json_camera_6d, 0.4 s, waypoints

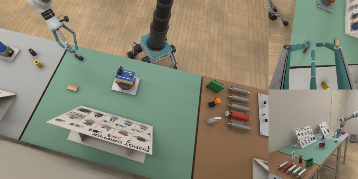R -364 -237 942, 35 68 64, -59 70 -41, 25, tips 0 -19 199, 16 9 199, -16 9 199. Base. Camera 875, 2 -39 -92
{"arm": {"position": [-0.364, -0.237, 0.942], "rotation": [0.727, 0.236, -0.645, -0.590, 0.696, -0.410], "gripper": 0.025, "thumb": [0.000, -0.019, 0.199], "index": [0.016, 0.009, 0.199], "middle": [-0.016, 0.009, 0.199]}, "base": [0.000, 0.000, 0.000]}

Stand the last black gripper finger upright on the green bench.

{"arm": {"position": [-0.391, -0.230, 0.997], "rotation": [0.599, 0.326, -0.731, -0.707, 0.644, -0.293], "gripper": 0.025, "thumb": [0.000, -0.019, 0.199], "index": [0.017, 0.009, 0.199], "middle": [-0.017, 0.010, 0.199]}, "base": [0.000, 0.000, 0.000]}
